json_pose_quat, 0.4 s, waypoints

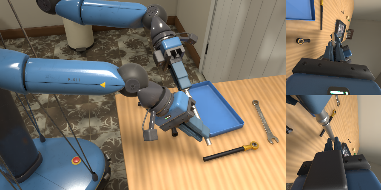R 653 80 106, 75 21 -63, 61 14 78, 11. L 568 165 159, 69 -57 -44, 27 -36 89, 12. Camera 715 -350 627, -34 64 -69, 88 47 0
{"right": {"position": [0.653, 0.080, 0.106], "rotation": [0.253, 0.556, 0.711, 0.348], "gripper": 0.011}, "left": {"position": [0.568, 0.165, 0.159], "rotation": [0.465, 0.787, 0.318, 0.249], "gripper": 0.012}}

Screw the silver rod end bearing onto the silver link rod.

{"right": {"position": [0.654, 0.080, 0.107], "rotation": [0.255, 0.555, 0.712, 0.346], "gripper": 0.000}, "left": {"position": [0.567, 0.165, 0.159], "rotation": [0.460, 0.794, 0.302, 0.258], "gripper": 0.032}}
